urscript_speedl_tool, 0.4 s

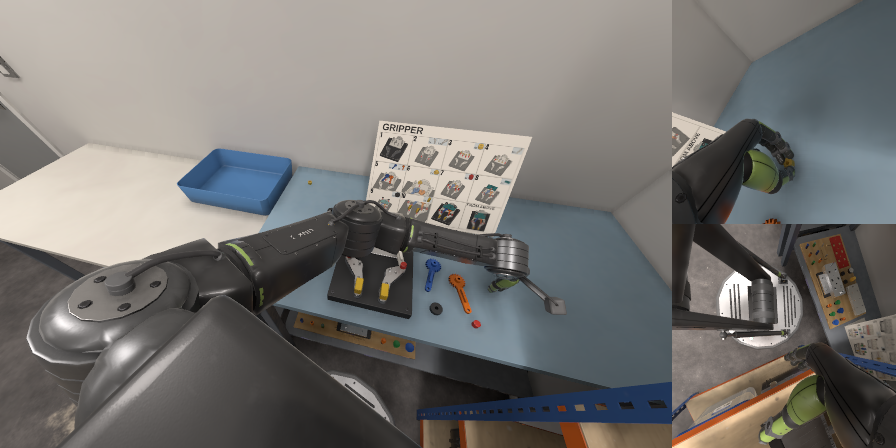R 200 669 -231, 17 76 -63, -23 65 72, 96, tips 15 -12 123, 21 106 124, 4 106 125, -13 107 122, -28 104 102. L 423 558 263, 0 100 0, -90 0 -44, 7, tips 15 -35 124, 24 -58 126, 6 -57 125, -10 -40 62, -21 -39 56. Base. Head 33 49. Camera 1424, 0 76 66, 100 0 0

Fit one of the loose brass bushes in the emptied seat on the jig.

speedl(in_tool([0.000, 0.000, 0.000, 0.00, 0.00, 0.00]), a=5) # right
rq_move(0) # right
set_thumb([0.000, 0.000, 0.000]) # right
set_index([0.000, 0.000, 0.000]) # right
set_middle([0.000, 0.000, 0.000]) # right
set_ring([0.000, 0.000, 0.000]) # right
set_little([0.000, 0.000, 0.000]) # right
speedl(in_tool([-0.002, 0.002, -0.032, 0.00, 0.00, 0.00]), a=5) # left
rq_move(255) # left
set_thumb([0.000, 0.000, 0.000]) # left
set_index([0.000, 0.000, 0.000]) # left
set_middle([0.000, 0.000, 0.000]) # left
set_ring([0.000, 0.000, -0.007]) # left
set_little([-0.001, 0.000, -0.004]) # left
set_base([0.000, 0.000, 0.000])
set_head([0.00, 0.00])
